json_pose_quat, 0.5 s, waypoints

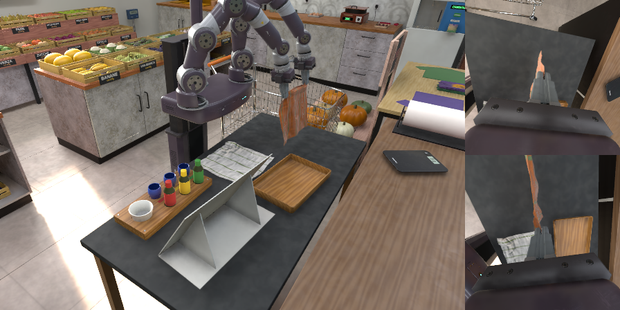R 315 161 308, 13 18 -97, 99 -3 12, 2. L 320 395 306, 16 13 -98, 99 -2 15, 2. Base. Camera 857 -1102 836, -46 71 -54, 83 56 2
{"right": {"position": [0.315, 0.161, 0.308], "rotation": [0.022, -0.710, -0.695, -0.111], "gripper": 0.002}, "left": {"position": [0.320, 0.395, 0.306], "rotation": [0.008, 0.708, 0.698, 0.102], "gripper": 0.002}, "base": [0.000, 0.000, 0.000]}

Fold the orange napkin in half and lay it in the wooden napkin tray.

{"right": {"position": [0.390, 0.071, 0.319], "rotation": [-0.011, -0.717, -0.683, -0.137], "gripper": 0.000}, "left": {"position": [0.401, 0.307, 0.318], "rotation": [0.052, 0.716, 0.686, 0.119], "gripper": 0.000}}
